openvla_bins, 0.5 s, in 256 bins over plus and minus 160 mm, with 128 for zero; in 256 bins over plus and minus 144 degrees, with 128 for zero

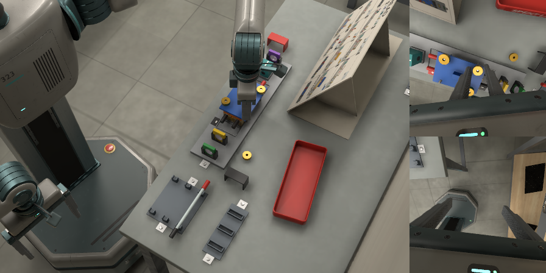R -357 225 1259, 5 51 86, -69 63 -34, 128. L 116 -74 1494, 5 51 86, -6 86 -51, 33. Base. Camera 2198, -5 -51 -86

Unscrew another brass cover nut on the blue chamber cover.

128 128 128 128 128 128 255 128 128 128 130 152 169 65 128 128 128
